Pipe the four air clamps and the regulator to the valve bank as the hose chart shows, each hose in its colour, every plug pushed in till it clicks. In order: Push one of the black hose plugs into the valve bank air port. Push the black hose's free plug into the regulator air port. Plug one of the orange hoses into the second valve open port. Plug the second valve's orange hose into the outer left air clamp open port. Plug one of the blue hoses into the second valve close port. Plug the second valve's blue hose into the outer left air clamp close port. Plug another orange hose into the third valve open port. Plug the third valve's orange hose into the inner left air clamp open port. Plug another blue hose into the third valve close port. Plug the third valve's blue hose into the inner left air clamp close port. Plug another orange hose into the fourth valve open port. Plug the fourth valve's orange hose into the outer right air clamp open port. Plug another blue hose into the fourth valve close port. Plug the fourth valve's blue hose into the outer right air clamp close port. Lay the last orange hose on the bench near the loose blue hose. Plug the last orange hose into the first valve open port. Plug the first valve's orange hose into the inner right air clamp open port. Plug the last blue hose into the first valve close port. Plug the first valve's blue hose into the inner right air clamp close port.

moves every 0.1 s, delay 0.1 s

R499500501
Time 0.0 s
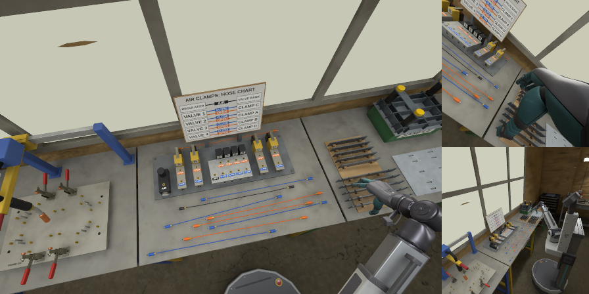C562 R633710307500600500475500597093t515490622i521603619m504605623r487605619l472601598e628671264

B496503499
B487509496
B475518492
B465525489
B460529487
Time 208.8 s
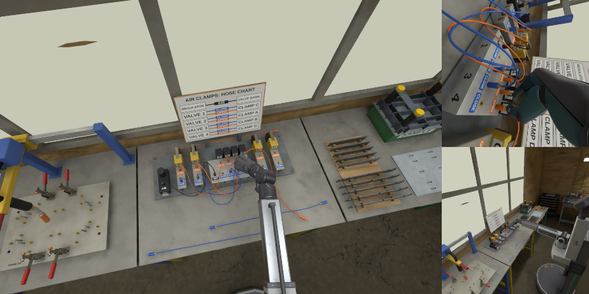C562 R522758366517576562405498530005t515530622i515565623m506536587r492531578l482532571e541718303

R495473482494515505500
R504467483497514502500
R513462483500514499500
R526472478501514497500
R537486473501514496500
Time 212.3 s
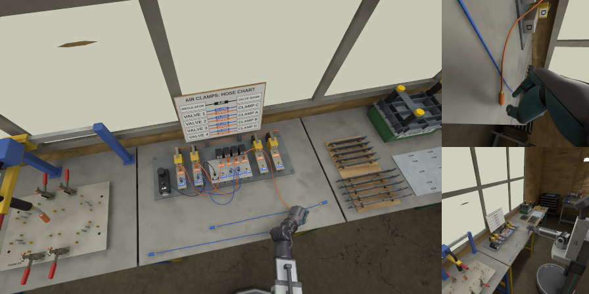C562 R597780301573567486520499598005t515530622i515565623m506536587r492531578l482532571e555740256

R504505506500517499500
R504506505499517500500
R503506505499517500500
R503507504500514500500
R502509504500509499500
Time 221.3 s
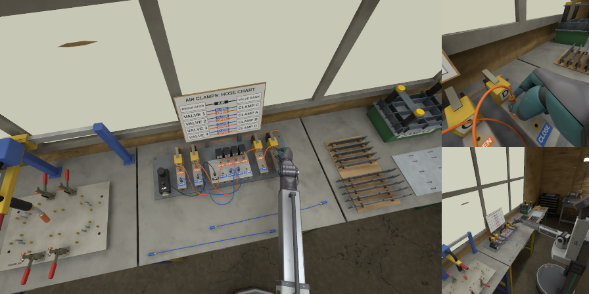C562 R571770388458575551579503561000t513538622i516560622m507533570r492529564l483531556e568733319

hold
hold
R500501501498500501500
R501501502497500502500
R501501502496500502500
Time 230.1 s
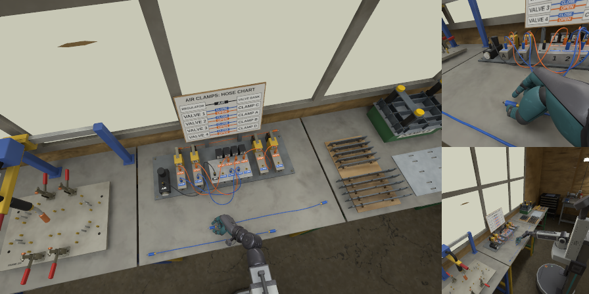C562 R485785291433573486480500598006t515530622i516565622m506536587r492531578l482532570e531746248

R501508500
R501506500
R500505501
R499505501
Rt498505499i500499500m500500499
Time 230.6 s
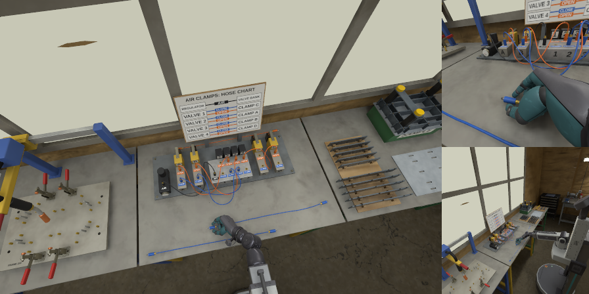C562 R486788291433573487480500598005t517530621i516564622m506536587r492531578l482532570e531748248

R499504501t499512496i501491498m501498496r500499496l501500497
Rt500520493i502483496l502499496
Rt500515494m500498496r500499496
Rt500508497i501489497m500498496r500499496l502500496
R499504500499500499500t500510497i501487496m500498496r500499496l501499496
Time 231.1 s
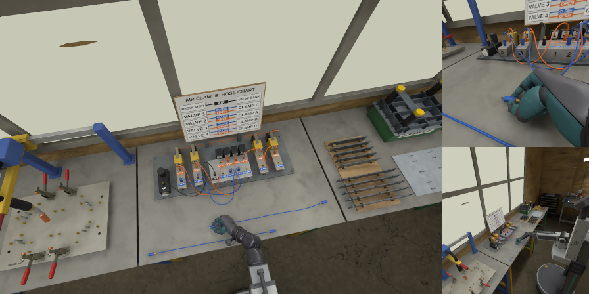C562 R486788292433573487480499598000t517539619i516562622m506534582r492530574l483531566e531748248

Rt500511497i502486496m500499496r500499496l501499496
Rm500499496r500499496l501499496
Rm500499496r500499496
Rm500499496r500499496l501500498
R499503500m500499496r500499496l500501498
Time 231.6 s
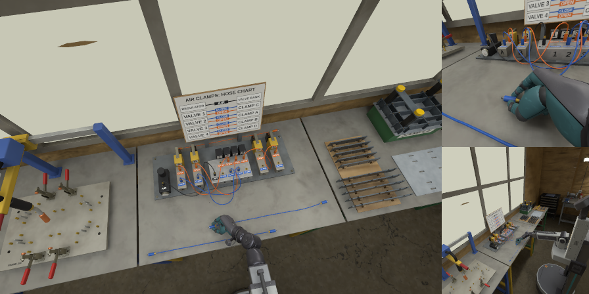C562 R486788292433573487481500598000t517540620i517563622m507532574r492528567l484530559e531748248

R499502500
R499501500t499509497i501486497m500500497r500500497l500501499
R499500500
R499498500
R499493500t500510496m500501498r499501498
R500485501t501510496i501491498
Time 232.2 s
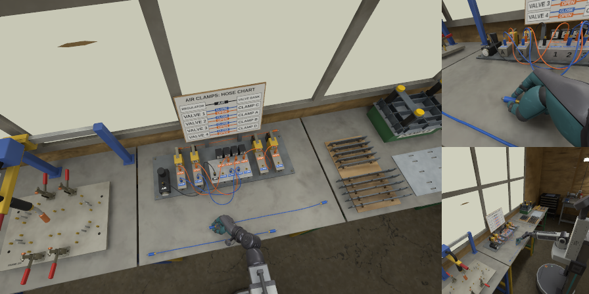C562 R485787291433573487480500598000t515537621i516560622m507532571r492528565l483531557e530747247

R502477502503497498500t502506497i500498499
R503470503507494495500t502505498i500499500m500500502l501500501
R505466505510492493500m500500503r500501499l501500502
R506464507512490491500t501507499i501495499r500501500l501500503
R508465510513490491500t501509498i501493498
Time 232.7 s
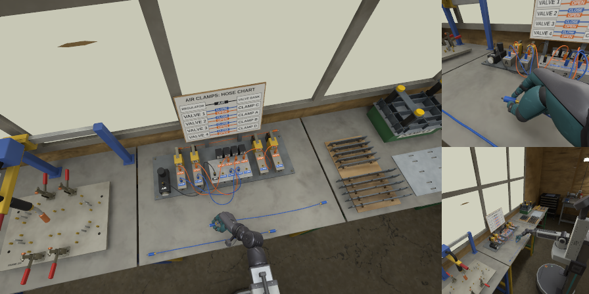C562 R488771293443582490469490595000t517537621i516562622m507532572r492529565l483531558e531732248

R509467512513490491500t500510497i501491498r500500498l501500501
R511469515513490491500t500511496i501489497m500500499
R513470517512489491500t501512495i502487497m500500498l500500499
R513471517512489491500t502510496i502489497
R513472518513490490500t501506498i501494499
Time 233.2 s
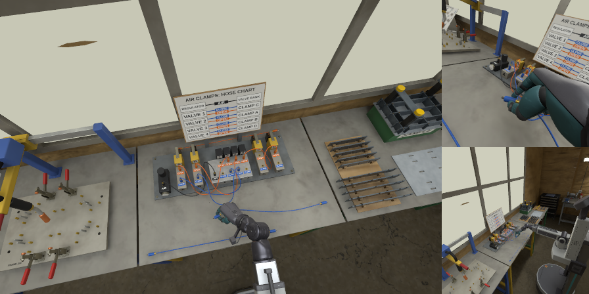C562 R494754301460592501448477582000t516539621i516561622m507532571r492529565l483531557e534717255

R515476519513490491500t501507497i501493498l501500501
R516480521513490491500i500493499m500500501l501500502
R517484523513490491500t501508497i501492498
R519487524513490490500t501510497i501490498l501500501
R520492525513490490500t501511496i502488497m500500499l501500500
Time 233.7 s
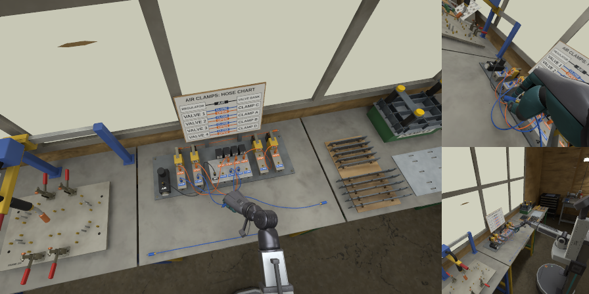C562 R504744312476596517429471564000t517538621i516562622m507532571r492529565l483531557e539707264

R521495526513490491500t501513495i502487497
R522498528513490491500t501514494i502486496
R522500528513490490500
R522501528513490490500
R522501528513490491500
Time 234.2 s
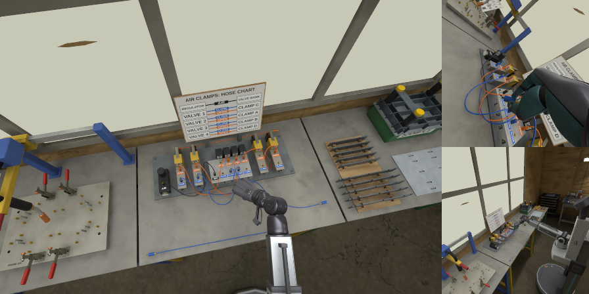C562 R517742327489593536413473542000t516539621i516561622m507533570r492529564l483531557e547706275

R520501529513490490500
R518501531513490490500
R515502532513490490500
R513502534513490491500
R510503535513490491500
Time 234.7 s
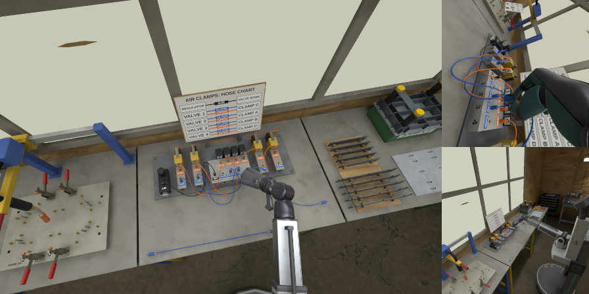C562 R526743344497583556403483519000t516539621i516561622m507533570r492529564l483531557e554707289

R508504536513490490500
R506505534513491490500
R504508532512491491500
R503517525509493493500
R502526518505496496500
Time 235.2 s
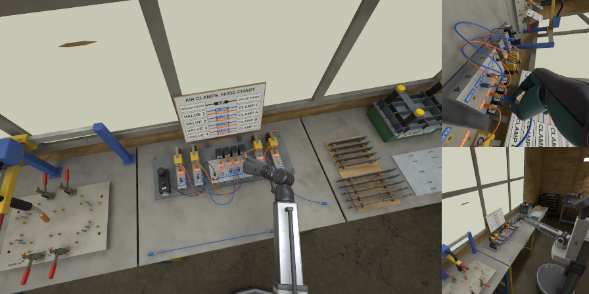C562 R530747362499570571400498500000t516539621i516561622m507533570r492529564l483531557e556712304

R501531509t501513494i502489497m500500499r499500498
R501532503501500500500t501508497i501494499
R501526500t500506498i501495499m500500501r499500499l500500501
R500517500t500505498i501493499m500500502l501500502
R500508500m500500503r500500501l501500503
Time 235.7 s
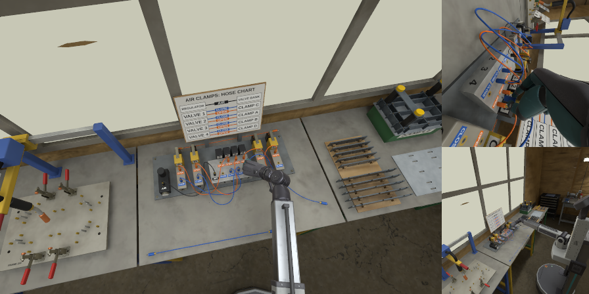C562 R531761364499568573400499499000t516539621i516562622m507533571r492529564l483531557e557724306

hold
hold
hold
hold
R499505499501500498500
R499510499502500497500
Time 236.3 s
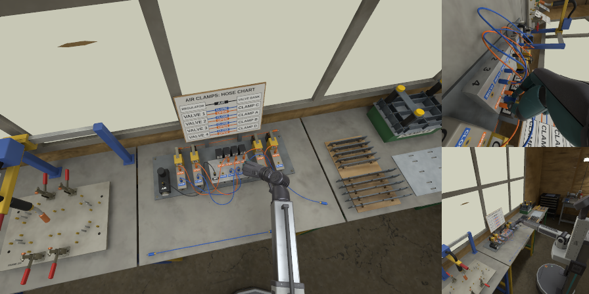C562 R530763364499568573400501499000t516538621i516562622m507533573r492529566l483531559e556725305

R498513499503500497500
R499513499503500498500
R499510499
R500507500500500499500
R500506500
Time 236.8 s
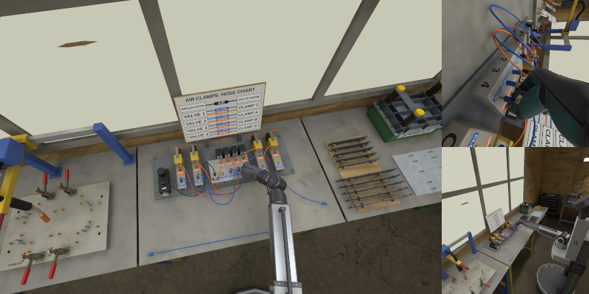C562 R530768364502566575400504499000t516538621i516562622m507533573r492529566l483531559e555730304

R500505500
hold
Rt502509497
R501502501t502510496i501492498m500500499r500500497l501500500
Rt502512495i501490498m500500498l501500499
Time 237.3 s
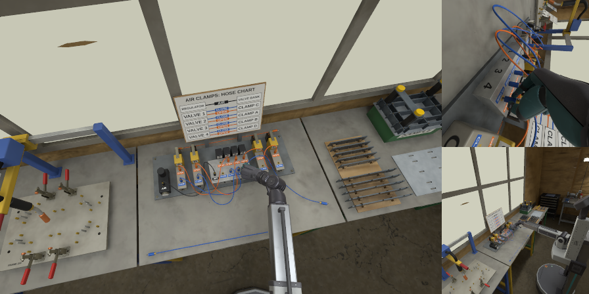C562 R530769363502566575400505499000t515539621i516562622m507533573r492529566l483531559e555731304

Rt503513495i502488497
Rt503513494i502486496m500500498
Rt503514494i502485496
Ri502486496
hold
hold
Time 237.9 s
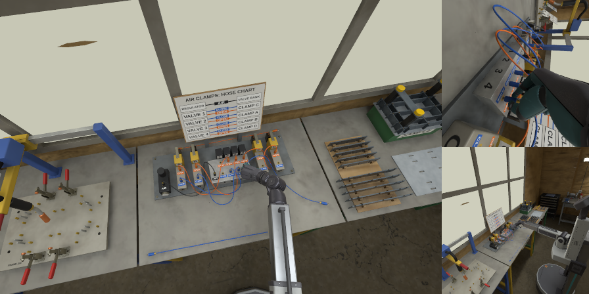C562 R530769363502566575400505499000t516540621i516562622m507533570r492529565l483530557e555731304

R501502501499500502500t504521489i504477492m500500501
R502503501498500503500t506528484i506469488
R503505502t506529483i506469487m501500500
R503508502m500500499
R502509502
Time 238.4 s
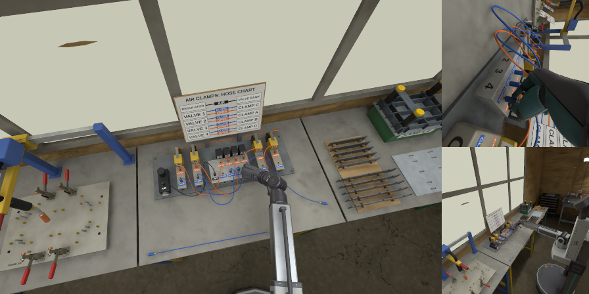C562 R530770363500567575400502498000t516541620i516562622m507533571r492529565l483530557e556732304

R502510502t506527484i506468487
hold
R502506502
hold
hold
R502504503t503514493i503483495
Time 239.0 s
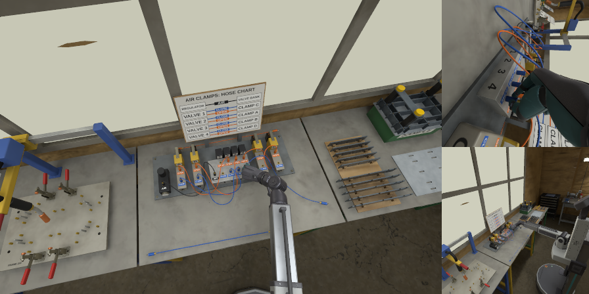C562 R530771363500566575400501498000t515542620i516562622m507533570r492529565l483530557e556734304

R502502503t500499500i500499500r499500500l499500500
R501501502i500501500r500500501l499500500
R501499502r501500500l501500500
Rt500499500r501500500l501500500
Ri500499500
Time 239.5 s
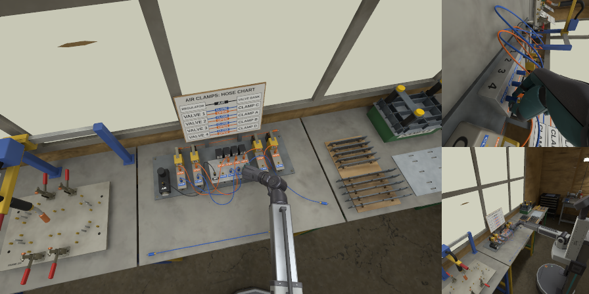C562 R531771364500567574400502498000t516540620i516565623m507533570r493529565l483530557e556733304

Rt500494500i500503500m500500501r499500500l500500501
Rt499490501i499504500m500502505r499500503l500500502
R501499501t500493501i499503500m500501510l500501508
R500496497i499500500m500501508r499500503
R500491493t500499501i500498500m500502505r499500503l500500504
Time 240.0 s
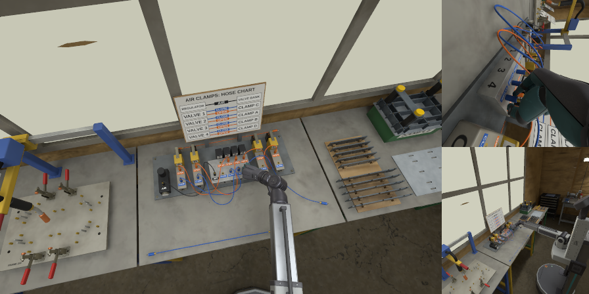C562 R531771364500567574400502499005t515531621i515569623m507534578r492529568l482531562e556732304

R499486488498502501500i500497500m500501503r500501503l500501502
R497482483497506503500m500501503r500501503l500501502
R494481480495510504500m499501506r500501503l500501502
R491480479493513506500i500499500r499501503l500501503
R491481480491515507500r499501503
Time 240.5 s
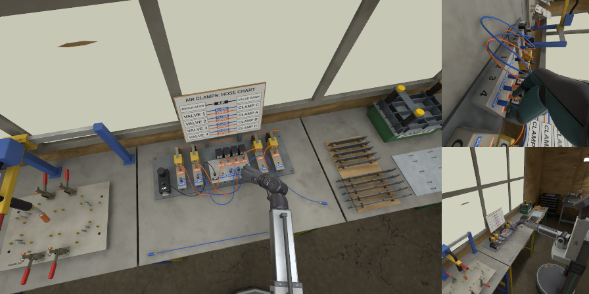C562 R529762355505571570400497509005t515531622i515566623m506536585r492530574l482532565e552724294

R491480480491516507500t500499500r500501503l500501505
R492479482492515506500
R496478484493515506500r500500502
R503469487495516503500l501500501
R511463490498516499500
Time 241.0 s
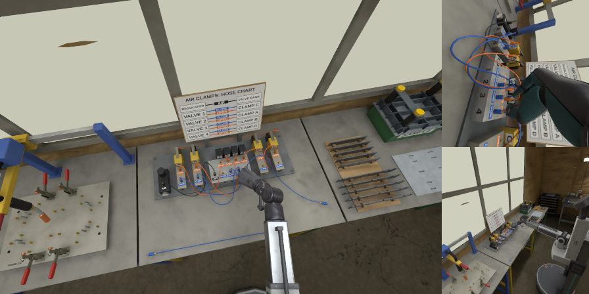C562 R525751345514581557408489538006t515530622i515565623m506536586r491531578l481533570e545711283

R525468491500517497500
R538479492500517496500
R547491492500517496500
R550499491500517496500
R552502490500517496500
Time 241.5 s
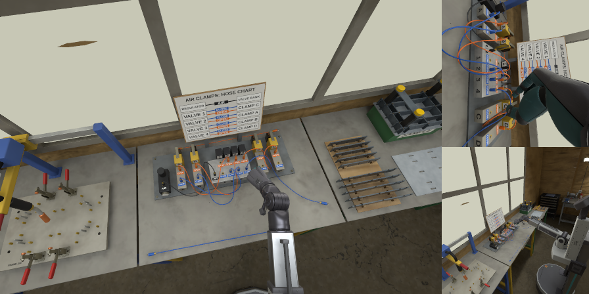C562 R544739339534580549424493565006t515530622i515565623m506536586r491531579l482532570e550703273

R552502491500516495500
R553505491500517495500
R553507491500517495500
R552511491500517496500
R551515491500517496500
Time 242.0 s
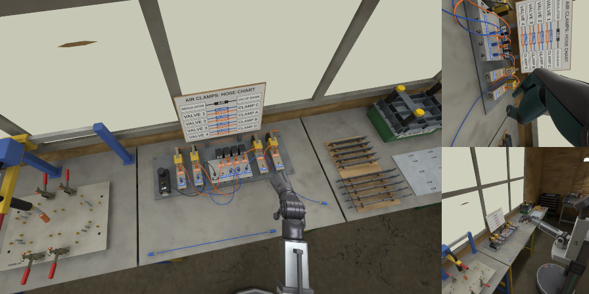C562 R572741332553577535447497585006t515530622i515565623m506536586r491531579l482532570e561705268

R550519491500517495500
R549521492500517495500
R548523493500517496500
R549524492500517496500
R548526492500517495500
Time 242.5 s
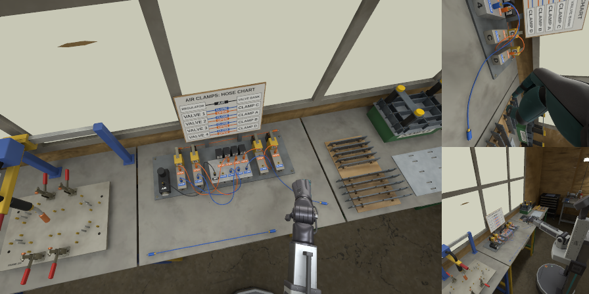C562 R599751326566574517476499597006t515530622i515565623m506536586r491531579l482532571e571715267

R545528493500517495500
R538533494499515496500
R531536496499514497500
R523538497500512497500
R517537498500510497500
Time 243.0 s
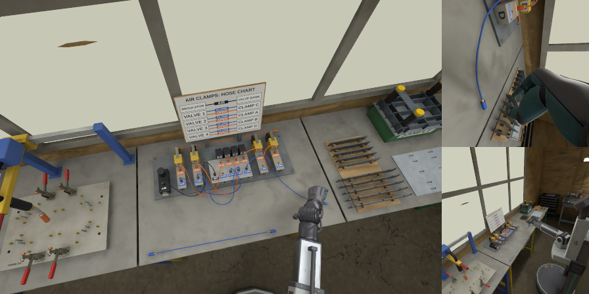C562 R619767321572569498503500600006t515530622i515565623m506536586r491531579l482532571e578730271

R511529499499508498500
R507519500499505499500
R503509500500502499500
hold
R499501500
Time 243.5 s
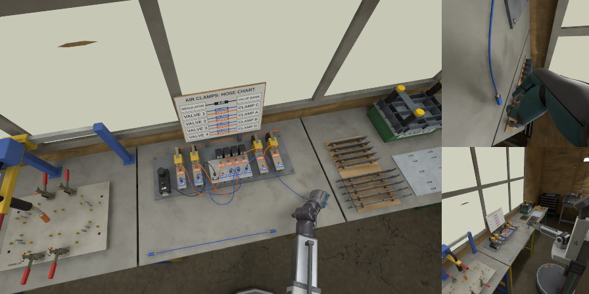C562 R624777320574567491513499599006t515530622i515565623m506536586r491531579l482532571e579738273

hold
hold
hold
R505506502500503500500
R510512504500505500500
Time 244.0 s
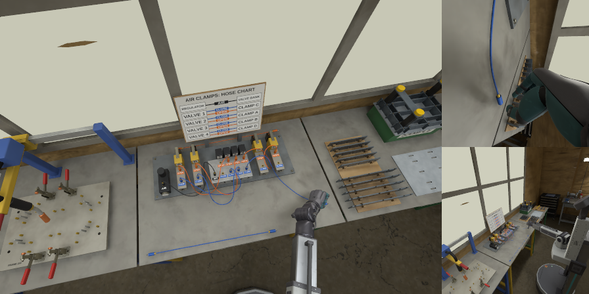C562 R624778320573567490515499599006t515530622i515565623m506536586r491531579l482532570e579739274

R512516506500506500500
R511518505500505500500
R507517503500503500500
R502514501
R500510500
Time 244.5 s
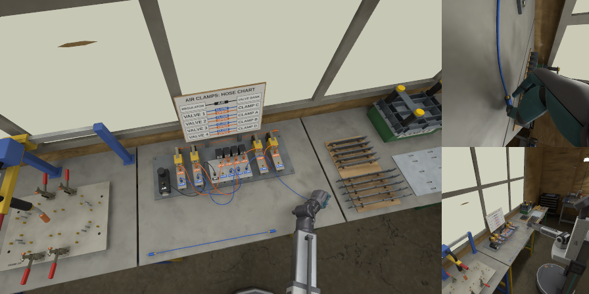C562 R629787322572567484522499598006t515530622i515565623m506536586r491531579l482532571e582746278

R500507500
hold
hold
R500503501500500500500t502502501i500496500
Rt502504500i501495499
hold
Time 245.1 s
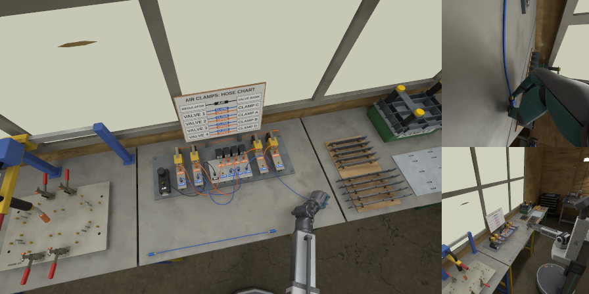C562 R628788321573567485522499598005t512530622i515565623m506536586r491531579l482532570e582748278

Rt503505500i501496499
Ri500499500
Rt502504500i500500501
Rt502505500
R501503501i501497500
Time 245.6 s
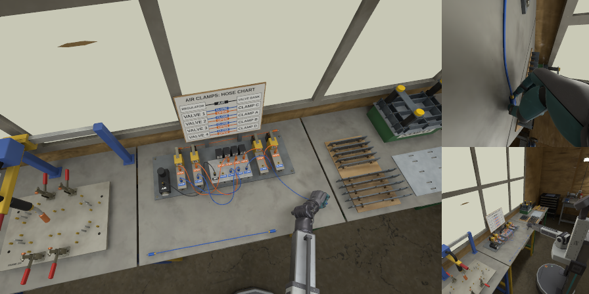C562 R628788321573567485522499598001t512534622i515565623m506536586r491531579l482532571e581748278

Rt503505500i501495499
Rt503505500
Rt503506500i501497500
Rt503502499i500503500
Rt504508497i501497500m500499499r500500498l501500499
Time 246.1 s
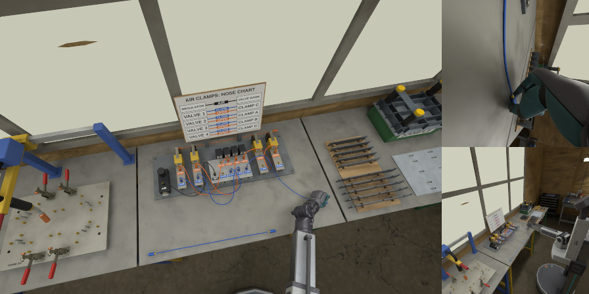C562 R629788322573567485522499598000t512538623i515564622m506537587r491531579l482532571e582748278

Rt504513494i501490498m501498496r500499496l501499497
Rt504517493i502485497r500499496l502499496
Rm500498496r500499496l502499496
Rt504516494i503484496m500498496r500499496l502499496
Rt504517494m500498496r500499496l501499496
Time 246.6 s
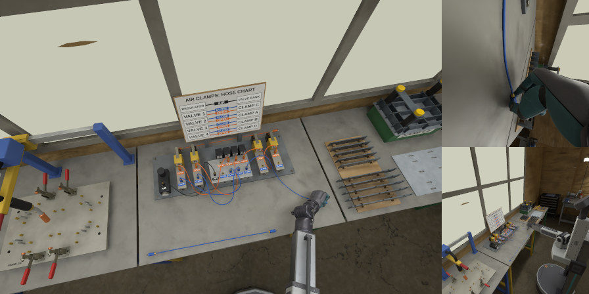C562 R629788322573567485522498598000t513540621i516563622m506536585r492530574l483531566e582748278

Rm500498496r500499496l501499496
Rm500498496r500499496l501500496
Rr500499496
Rt504519492i503481495m500498496r500499496l500500498
R500501500t504520491i503480494r500499496l500500498
R500499500t504521491i503479494m501498496r500500496l500501499
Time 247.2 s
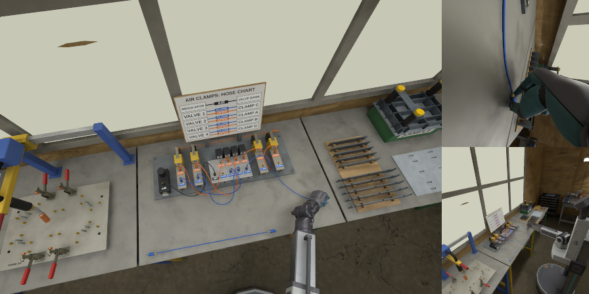C562 R629788322573567485522499598000t513540622i516563622m506536583r492528567l483530558e582748278

R501497500i504478493m501498496l500501499
R500490501t503518493i503482495m500499496r500500497
R499481501501500501500t502512496i501489498m500499496r500500497
R498472501502501505500t503511496i500492498m500499496
R497464502504503512500m500499496r500501498
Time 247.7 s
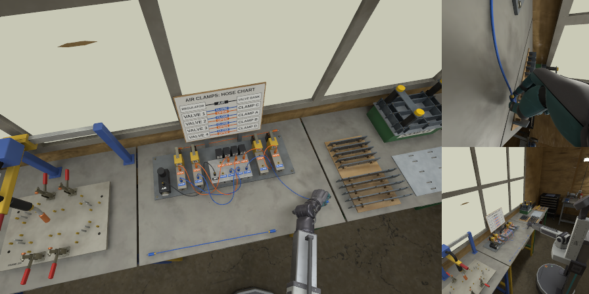C562 R628780322571569485522498597000t513539622i516563622m506535579r492528564l483531557e582740277

R494460504506504516500m500499496
R492459506507504517500t502512496m500499496
R489461508507504517500t502514495i501489498m500499496
R486462510508504518500t502513495i501491498m500499496
R484464512508504517500t503515494i501488497m501499496
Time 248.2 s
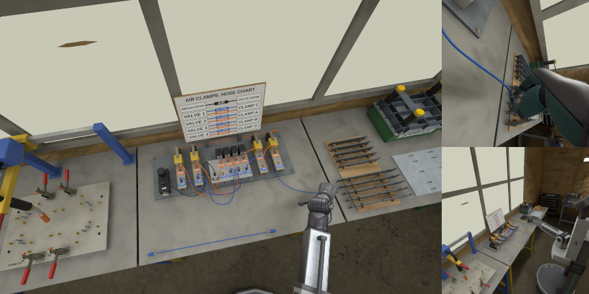C562 R622760325545589492531493595000t512539623i516563622m506534573r492529564l483531557e586717278

R483466513507504517500t504517493i502486496
R481469515507504518500t504519492i503484496m500499498
R480474516507504518500t504520491i503481495
R478480517507504517500t504522490i503479493
R475485519507504517500
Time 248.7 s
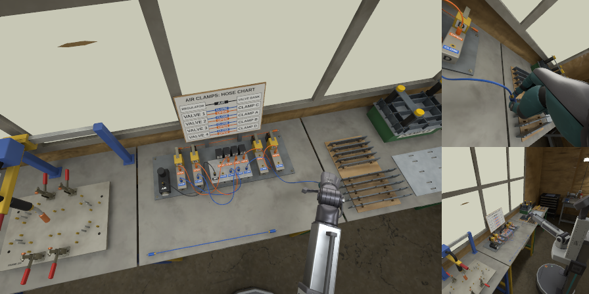C562 R611745334515599503540491591000t512540622i516562622m507533571r492529564l483531557e588702282

R472491521508504518500t505520491i503482495
R471496522508504518500t505522490i503480494
R469499524508504518500
R468500524507503518500
R469501525507503518500t506521490
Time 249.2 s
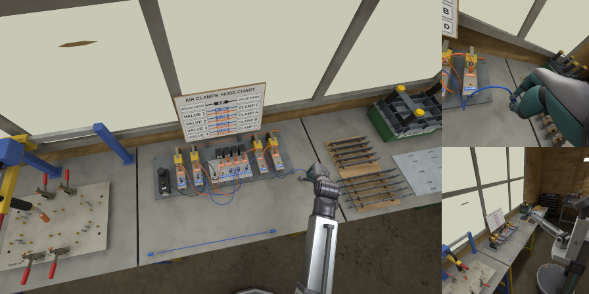C562 R594742347484597518550492586000t512540622i516563622m507533571r492529564l483531557e585701288

R471501526508504517500
R472502528508504517500
R474504531508504518500
R478506532508504518500
R481509532507504518500
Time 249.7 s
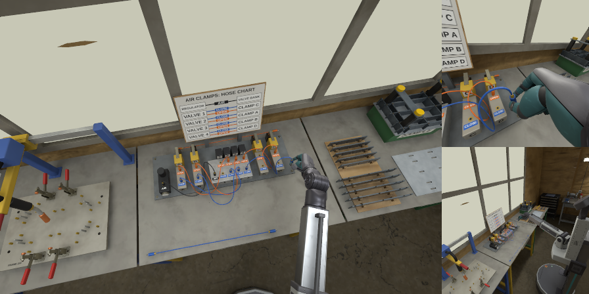C562 R579743363456583534558497582000t512540622i516563622m507533571r492529564l483531557e582707298

R485516527506504514500
R489525519504502508500
R494532511502501503500
R497535505t505518492i503482495
R499531501t504512496i502489498l501500500
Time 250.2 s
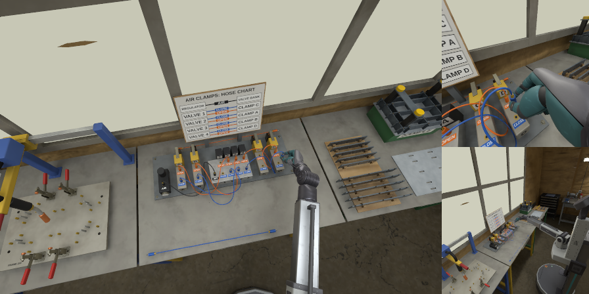C562 R574756373447574540561500580000t512540622i516563622m507533571r492529564l483531557e580722304

R500523499t503510497i501491498
R501513500500500500500
hold
R500501500i501492498
hold
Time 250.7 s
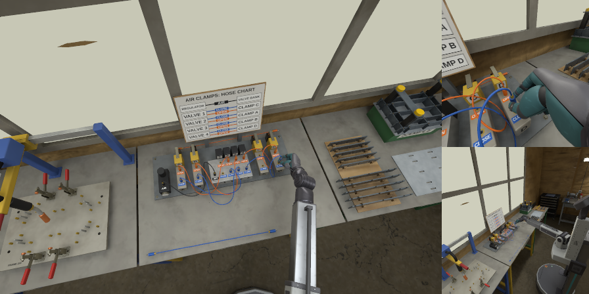C562 R574763373447574540561500580000t512539623i516563622m507533571r492529564l483531556e580728304

hold
hold
hold
R500505500498500502500
R501510500497500503500
R501512501496500503500
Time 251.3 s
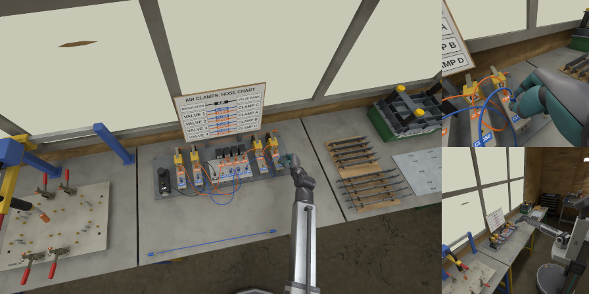C562 R574764372445574539561503580000t513539623i516563622m507533571r492529564l483531556e581729305

R501512501496500503500
R501511500
R500508500
R500506500
R500504500
